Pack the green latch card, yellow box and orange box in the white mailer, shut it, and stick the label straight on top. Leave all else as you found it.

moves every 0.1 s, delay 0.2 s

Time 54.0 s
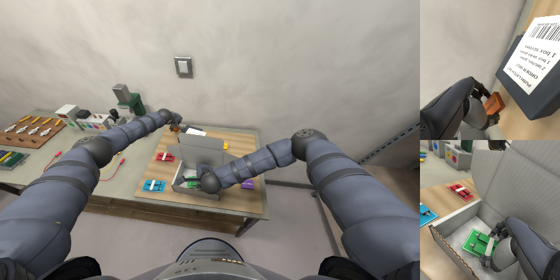C549 R487660326480598498494501600027t515517624i515573625m506545563r490542556l478542550e571578312 L449650409465591520451500413022t515479624i515430625m506455562r490458556l478459551e419581310 E500549

Rt500499500i500501500r500499500
Rt500498500i499502500r500499500
Rt500497500i499503500
Rt500496500i500504500
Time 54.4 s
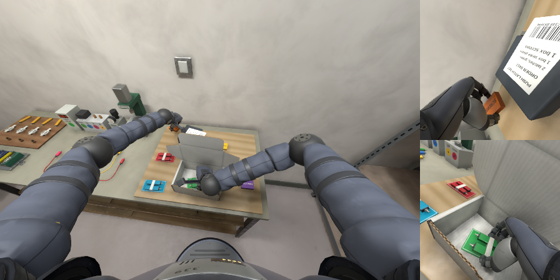C549 R487663326479598499494500600029t515516624i515575626m506545563r490542556l478542550e571581311 L449650409465591520451500413022t515479624i515430625m506455562r490458556l478459551e419581310 E500549

R501500500500501500500t500496500i500506500m500499505r500500503l500498504
Rm500498507r500499503l500499503
Rt500499500m500499507r500499507l501498505
Rm500500506l501499502
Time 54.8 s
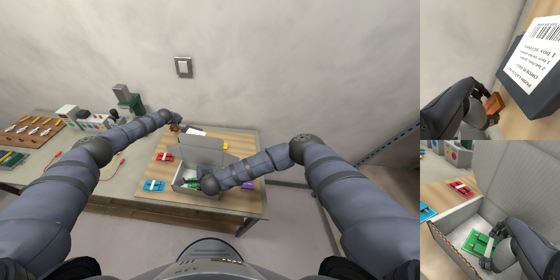C549 R487663326479598499495500600036t515512624i515581626m506544566r490542558l478541552e571581311 L449650409465591520451500413022t515479624i515430625m506455562r490458556l478459551e419581310 E500549

Rl500500502 Lt500484497r500499500
Rr500500502l500500502
Rm500500501r500500502
Rr500500502
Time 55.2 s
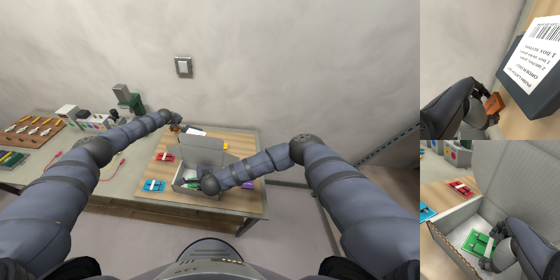C549 R487663326479598499495500600037t515511624i515582626m506543573r490541564l478540556e571582311 L449650409465591520451500413022t515479624i515430625m506455562r490457556l478459551e419581310 E500549

Rl501500502
R500498499 L500499499
R500493499 L497496494499501500500t500486497i502514497
R501485500 L494491488
R503471500l500499501 L488483476499502499500t501487497
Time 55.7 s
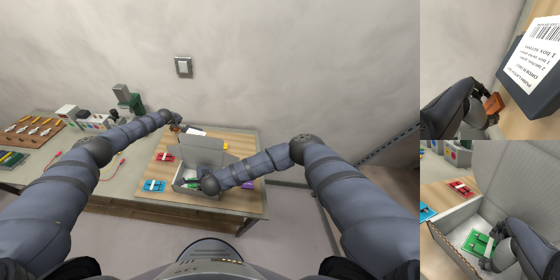C549 R487663326479598499495500600037t515511624i515582626m506543574r490541566l479540559e571581311 L449650408465591520451500413022t514479624i515430625m506455562r490457556l478459551e419581310 E500549

R505460500t500497500i500503500e510474506 L485477465498502499500i502513497
R508455496499501499500e510468507 L483473458498502499500
R513455492496503497500e511469505 L485473454498502499500
R522458487493505496500e517472501 L486474452
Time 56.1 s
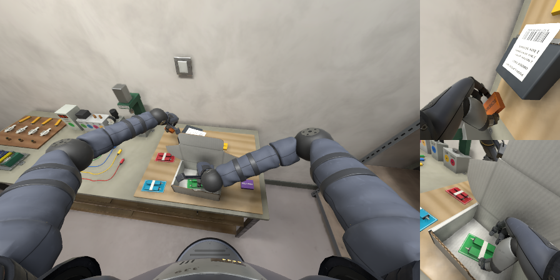C549 R488651326479598499495500600038t515510624i515583626m506543574r490541566l479539560e574575312 L444643399466592519449499414022t514479624i515430625m506455562r490457556l478459551e405578305 E500549

R529461483490506496500e523471498 L489474452498501500500
R533463482490507496500e527470496 L492475451498501501500
R535462484490507497500 L494475450497501501500
R535461489490507498500 L496476449497500501500e477485474
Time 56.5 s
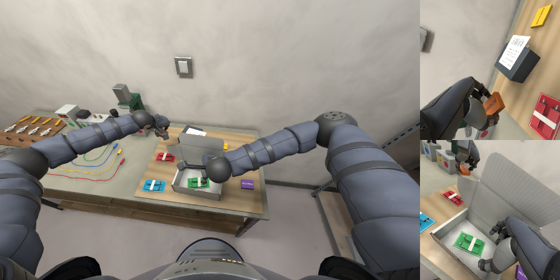C549 R497633321483598491502509600041t515508624i515585626m506543574r490541566l478539560e582562313 L438632380467592519447498415022t514479624i515430625m506455562r490457556l478459551e387572293 E500549

R536461496491507499500 L500478449496500501500e480484476
R536463508494507501500 L507482449496500501500e487489482
R534467521497506502500 L515486450496500501500e493494489
R528476535500505504500 L527494455496499501500e501500502
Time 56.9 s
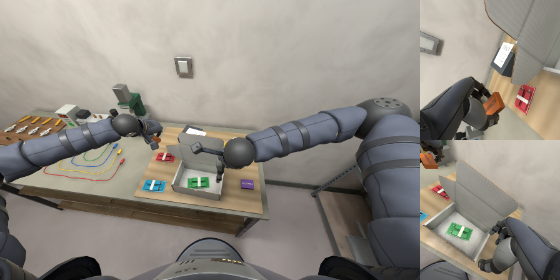C549 R512617315484597480513522597041t515508624i515585626m506543574r490541566l478539560e596550308 L436622358465592516446495416022t514479624i515430625m506455562r490457556l478459551e376566282 E500549

R521487545503505506500 L536502461e511506515
R514498551506504507500 L543510469498498500500
R510506552507503507500 L547516477499498500500
R507514551508502507500 L549520482501498500500
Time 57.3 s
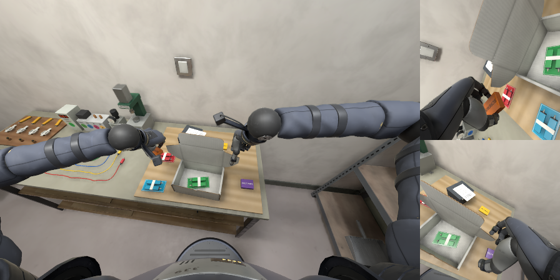C549 R524606329477595481519523595041t515508624i515585626m506543574r490541566l478539560e609546299 L446619339464593513447491416022t514479624i515430625m506455562r490457556l478459551e376566282 E500549

R505520549508502507500 L549523485502498500500t502487498
R503526546508502507500e497519503 L548526488503498500500e545528530
R501530544508501507500e493520505 L547528491504498500500
R500535541507501507500e491522506 L541532493505497499500
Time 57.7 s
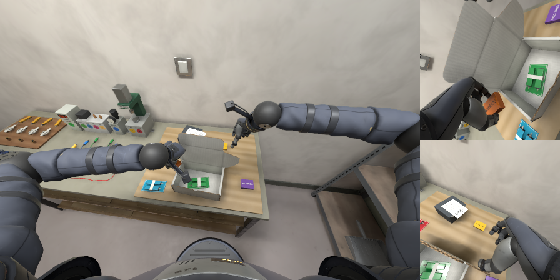C549 R527611350467594492520516597041t515508624i515585626m506543574r490541566l478539560e612552297 L466627330464593512449492414022t514479624i515430625m506455562r490457556l478459551e390577294 E500549

R499539538506501506500 L533537495506496499500
R498542535506501506500 L517539499
R497544531507501506500 L502538501502499500500
R495545526506501506500 L494535503
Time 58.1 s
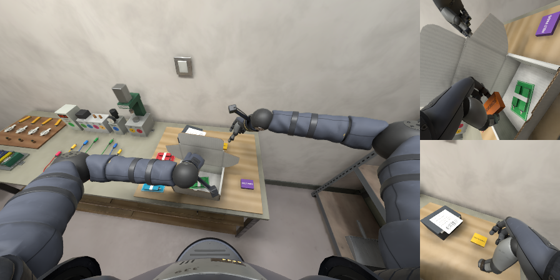C549 R527625369458591501521508598041t515508624i515585626m506543574r490541566l478539560e608561299 L483640327464592517453498412022t515479624i515430625m506455562r490457556l478459551e408589302 E500549

R494543520505501506500e482531503 L493531502e497508492
R494534512504501505500 L495523502e498504495
R495522506503501503500 L497515501t501490498i501509498e499503497
R497511501 L499507500t500497500i500503500
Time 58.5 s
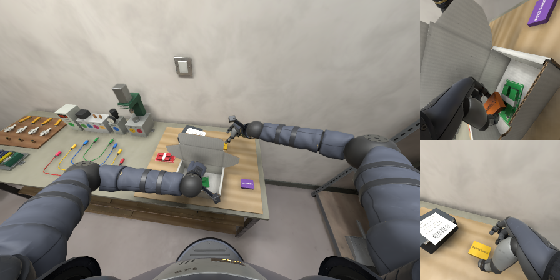C549 R527643381451587509521502598041t515508624i515585626m506543574r490541566l478539560e602574301 L483656328464591518454499411022t515479624i515430625m506455562r490457556l478459551e410595298 E500549

Lt500501500i500499500
Lt500502500i500498500
Lt500503500i500497500
Lt500504500i500496500
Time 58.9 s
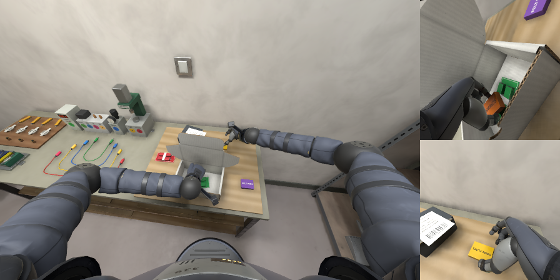C549 R525649382449585511522500598041t515508624i515585626m506543574r490541566l478539560e599579301 L482660328464591518454500411024t515480625i515428625m506455562r490457556l478459551e409596298 E500549

Lt500506500i500493500m500501505r500502503l500501503
R500500500 Lm500502507r500503504
Lm500501508r500502507l501502506
Lm500500506l500501503
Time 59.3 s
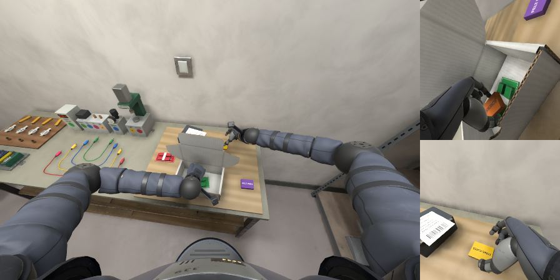C549 R525649382449585511522500598041t515508624i515585626m506543574r490541566l478539560e599579301 L482660328464591518454500411031t515485625i515423625m506455563r490458557l478459551e409596297 E500549

Li500499500m500500505r500500504
Ll500500502
Lr500500502
hold
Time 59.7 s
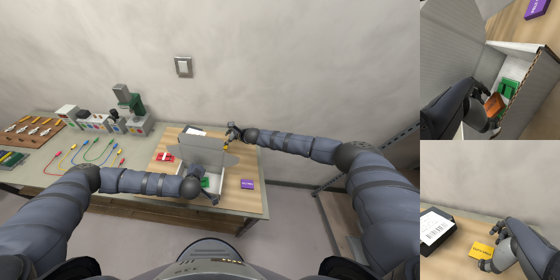C549 R525649382449585511522500598041t515508624i515585626m506543574r490541566l478539560e599579301 L482660328464591518454500411034t515487625i515420625m506456573r490460564l478461556e409596297 E500549

Ll501500502
R499501500 L500499500
R499504500 L501493499
R498510500 L503484499
R495518501 L505471498
R493525502 L507461497500501500500t500496500i500504500e502486510
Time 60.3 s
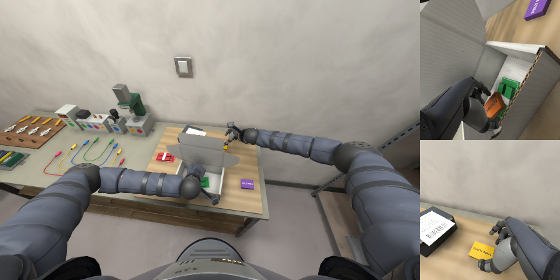C549 R525649383449585511522500598041t515508624i515585626m506543574r490541566l478539560e599579301 L483659328464591518454500411035t515488625i515419625m506457574r490460566l479461559e409596298 E500549

R493526501 L505461497500506500500t500493500i500507500e497481510
R494523501t500504500i500497500 L502467498499511500500t500495500i500505500m500500499
R496518501501501500500t500512500i500489500 L497475498497515501500t500498500i500503500m500500501
R496511500t500512500i500489500 L493480500497517501500t500496500i500505500m500500501
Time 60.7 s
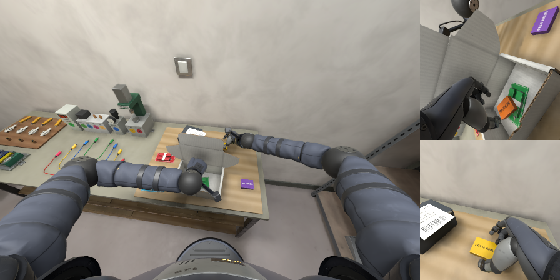C549 R522659383448585511522501598041t515508624i515585626m506543574r490541566l478539560e593585301 L485644327465591520451500413030t515484625i515423625m506457574r490460566l479461559e409591301 E500549

R499505500t500510500i500490500 L489484501497518500500
R500502500t500501499i500496499 L487486501497518500500t500495500
Rt501505499i501492498m500500498r500500498l501501498 L485486502498518500500t500495499i500505499m500500499
Rt501511498i502488497m500500497r500500497 L484486503498518500500t500498500i500501500
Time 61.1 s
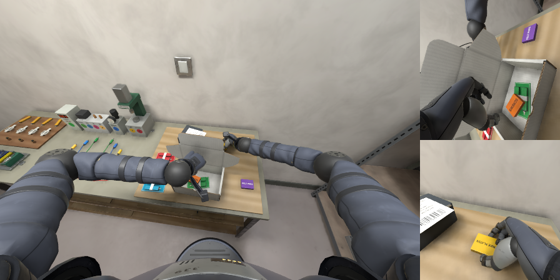C549 R521664383448585512523500597026t515518625i515575626m506543574r490541566l478539560e591590301 L483635327469592524432496427022t515480625i515428625m506457575r490460566l479461559e400582300 E500549

Rm500500497r500500497l501500497 L483487503498518500500e471473483
R500499499t500513498i501488498m500500497r500500497l501500497 L481487503499518500500t500501500m500500501e471473480
R501493499m500500497r500500497 L480486503500518499500i500499500e473474477
R503485499m500500497r500500497l500500498 L479486503500519499500
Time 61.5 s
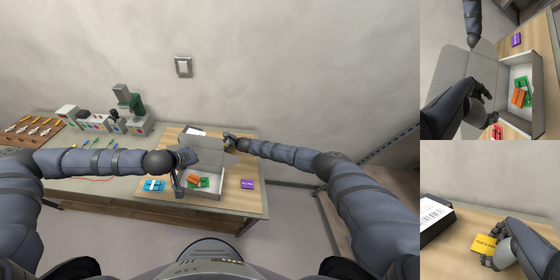C549 R521664383449585512523500597025t515518624i516573625m506543571r490541563l479539557e590590301 L476629328476593529415494448018t515476624i515430625m506457574r490460566l479461559e387571294 E500549

R506475499m500500497r500500497l500500498e514482502 L478486504500519499500
R508469498 L479487505500518498500
R508472499t501513498m500500497r500501497l500501498 L480487506501518498500
R505481499 L481487507502518498500
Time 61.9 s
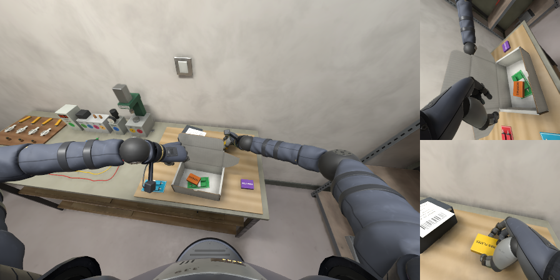C549 R522659383449585512523500597025t515519624i515573625m506543567r490540560l479539554e594586301 L468624330486593535404495473019t515477624i515429625m506457575r490460566l479461559e377561284 E500549

R502490500 L483487509502518497500
Rm500501498r500501499l500501499 L485488510501518497500
L488489511501518496500
L491490512501519496500
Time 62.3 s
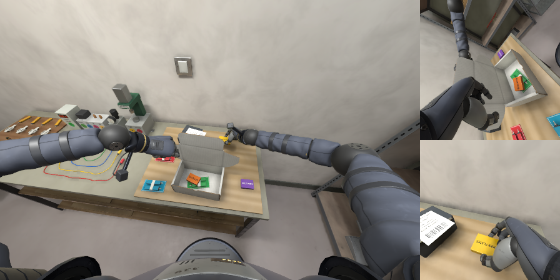C549 R525650383449585512523500597025t515519624i515573625m506543564r490541557l479540552e598580301 L460618333499592539400499499019t515477624i515429625m506457575r490460566l479461559e371555276 E500549

Rm500501500r499501499l500501499 L494490513502519496500
L497490513502518496500
L499492514501518496500e509503516
L500494515501518496500e511502519
